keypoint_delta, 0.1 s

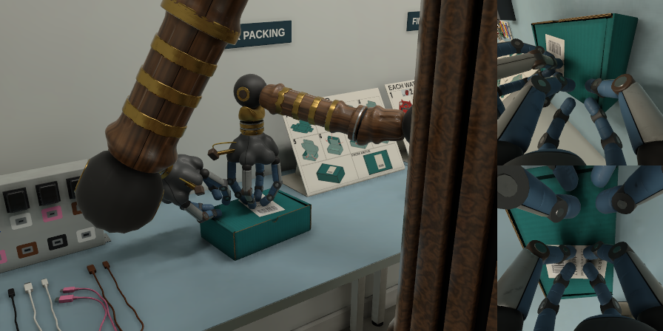R -3 498 1135, 0 100 0, 28 0 96, 24, tips 0 -23 178, 21 0 177, -1 21 177, -23 -1 178. L -100 487 1088, 58 69 43, 2 52 -86, 30, tips 0 25 179, 25 0 179, 0 -25 179, -24 0 179. Base. Camera 590, -1 34 94, 100 4 0

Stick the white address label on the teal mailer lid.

R488507523498500496502499508t500499500i507502503m502505503r500502501 L499503501501503494501499502t500505503i500500500m500499500r493503503 B500500500
